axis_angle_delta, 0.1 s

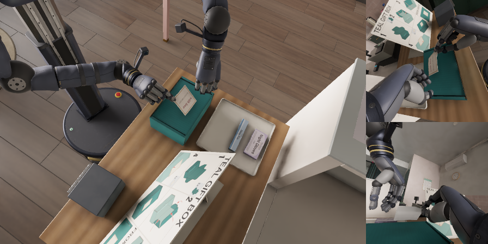R 525 91 1008, 89 26 -38, 45 -33 83, 0, tips 17 41 124, 20 51 125, 6 45 63, -10 43 56, -22 41 51. L 547 212 1002, -12 15 -98, -59 78 19, 16, tips 15 -32 124, 21 -62 125, 4 -62 125, -13 -63 122, -27 -65 109. Base. Camera 789 -203 1632, -25 37 -89, 73 68 8

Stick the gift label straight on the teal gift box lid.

right position: 0.0 1.1 -0.5; rotation: 0.85 0.53 -0.03 0.9; thumb: 0.2 1.4 -0.5; index: -0.1 -1.3 -0.6; middle: 0.0 0.0 0.0; ring: 0.0 0.0 0.0; little: 0.0 0.0 0.0
left position: 0.0 -0.1 0.0; gripper: 1.6; thumb: 0.0 0.0 0.0; index: 0.0 0.0 0.0; middle: 0.0 0.0 0.0; ring: 0.0 0.0 0.0; little: 0.0 0.0 0.0
base: 0.0 0.0 0.0
